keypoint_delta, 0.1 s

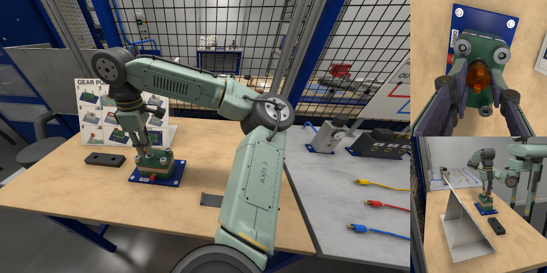R -198 316 335, 0 100 0, -7 0 100, 26. Base. Camera 1296, 0 63 78, 100 0 0

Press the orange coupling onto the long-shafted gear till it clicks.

R500510501500500525504500475 B500500500
